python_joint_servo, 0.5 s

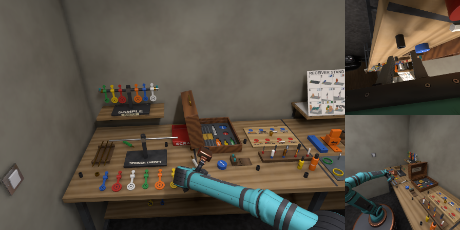R joints -15 -25 135 -53 87 112, 383 -99 61, 6 -81 -59, 100 7 0, 34. Base. Camera -215 454 939, 74 -42 -52, -51 -86 -4
arm.servo_j([-0.255, -0.441, 2.358, -0.921, 1.510, 1.960])
arm.gripper.move(0.034)
base.move(0.000, 0.000, 0.000)

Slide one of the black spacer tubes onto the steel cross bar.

arm.servo_j([-0.200, -0.418, 2.419, -0.945, 1.420, 1.997])
